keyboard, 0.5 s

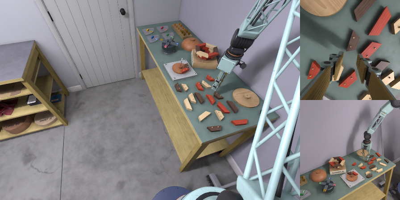R 461 707 688, -1 100 2, -67 1 -74, 40. Base. Camera 795, 0 78 62, 100 0 0

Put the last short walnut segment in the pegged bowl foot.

> d23 f21 s28 e10
